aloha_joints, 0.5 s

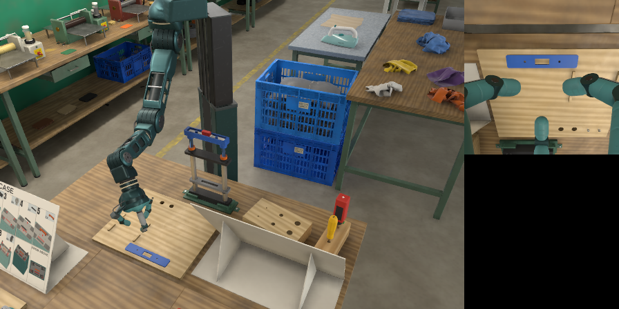R joints -55 43 55 29 -70 132, 370 498 190, 0 0 -100, 17 -99 0, 55, tips 0 -36 141, 31 18 142, -31 18 142. Torso joints 708. Base. Camera 423 1502 1166, -31 -75 -59, -92 39 -2
[-0.957, 0.757, 0.958, 0.505, -1.222, 2.302, 0.37, 0.000, -0.036, 0.141, 0.031, 0.018, 0.142, -0.031, 0.018, 0.142, 0.708, 0.000, 0.000, 0.000]

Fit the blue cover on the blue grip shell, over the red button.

[-0.957, 0.757, 0.966, 0.503, -1.229, 2.307, 0.37, 0.000, -0.035, 0.141, 0.031, 0.018, 0.142, -0.031, 0.018, 0.142, 0.659, 0.000, 0.000, 0.000]
